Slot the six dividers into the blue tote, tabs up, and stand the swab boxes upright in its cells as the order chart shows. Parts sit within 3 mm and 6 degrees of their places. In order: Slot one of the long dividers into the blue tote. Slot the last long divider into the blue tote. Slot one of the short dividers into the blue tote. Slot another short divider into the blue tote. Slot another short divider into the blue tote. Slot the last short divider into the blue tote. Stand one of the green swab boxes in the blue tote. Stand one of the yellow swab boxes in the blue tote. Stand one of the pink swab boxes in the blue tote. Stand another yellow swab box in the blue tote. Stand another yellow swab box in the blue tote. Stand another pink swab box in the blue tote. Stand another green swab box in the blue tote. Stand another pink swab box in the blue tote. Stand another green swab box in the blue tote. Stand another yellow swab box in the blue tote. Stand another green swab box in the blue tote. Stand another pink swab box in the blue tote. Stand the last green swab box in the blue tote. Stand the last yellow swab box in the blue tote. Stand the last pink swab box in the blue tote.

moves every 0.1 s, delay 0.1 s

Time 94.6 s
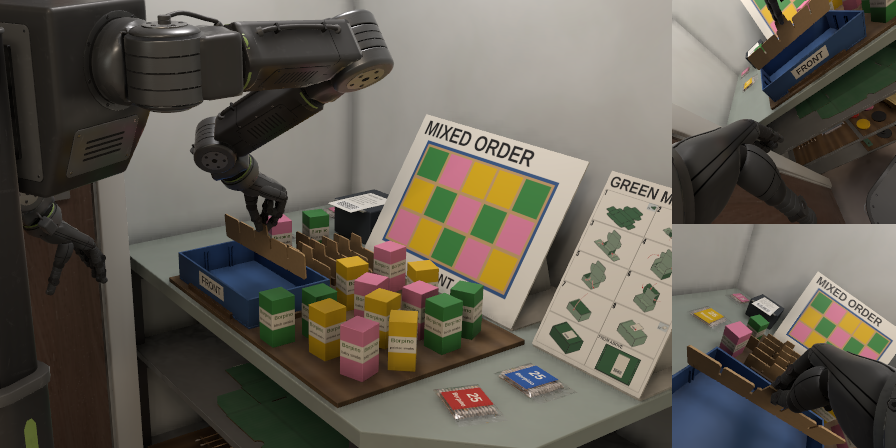C519 R465639642494598517583496556000t512533605i520542605m506543606r492536547l482535543e503556591 L388659622496600493433492426081t513510603i518411604m503410605r489410602l476412586e322612556

R502501501497503506500
R501502500t503517494
R500503499498501502500
R499505499
R499506499
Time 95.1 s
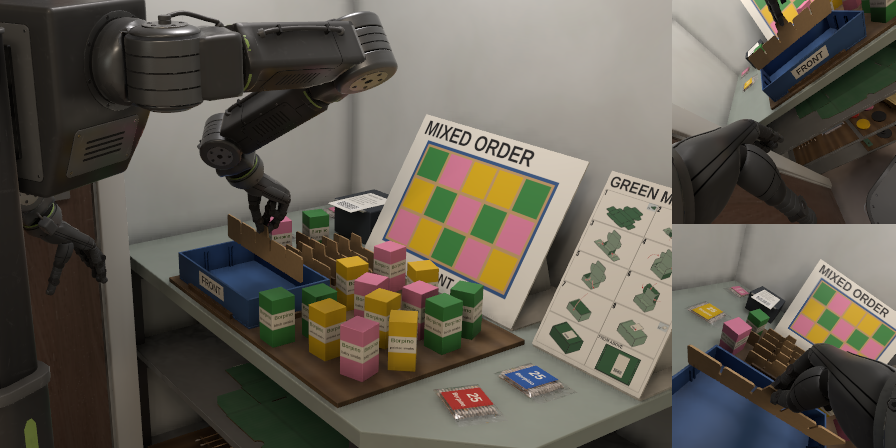C519 R466640643489598513584502554000t513533605i520542606m506543606r492536547l482535543e504557590 L388659622496600493433492426081t513510603i518411604m503410605r489410602l476412586e322612556

R500505499
R500503499
R501501499
R501500498
hold
